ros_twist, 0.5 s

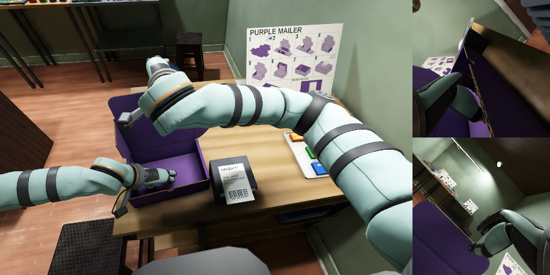R 499 28 1123, 57 6 -82, 82 9 57, 30, tips 13 19 104, 17 61 106, 3 61 105. L 392 72 836, 25 2 -97, -18 98 -3, 44, tips 13 -11 104, 18 -67 106, 3 -68 105. Base. Head -10 46. Camera 121 -12 1387, 61 -12 -78, -17 -99 2

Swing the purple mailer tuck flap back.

right_twist: {linear: {x: -0.002, y: 0.002, z: -0.049}, angular: {x: 0.00, y: 0.00, z: 0.00}}
right_gripper: {position: 0.016}
right_thumb: {thumb_x: 0.000, thumb_y: 0.013, thumb_z: 0.000}
right_index: {index_x: 0.000, index_y: -0.014, index_z: -0.001}
right_middle: {middle_x: 0.000, middle_y: -0.017, middle_z: -0.001}
left_twist: {linear: {x: 0.000, y: 0.000, z: 0.000}, angular: {x: 0.00, y: 0.00, z: 0.00}}
left_gripper: {position: 0.043}
left_thumb: {thumb_x: 0.000, thumb_y: 0.000, thumb_z: 0.000}
left_index: {index_x: 0.000, index_y: 0.000, index_z: 0.000}
left_middle: {middle_x: 0.000, middle_y: 0.000, middle_z: 0.000}
cmd_vel: {linear: {x: 0.000, y: 0.000}, angular: {z: 0.000}}
head: {pan: 0.00, tilt: 0.00}
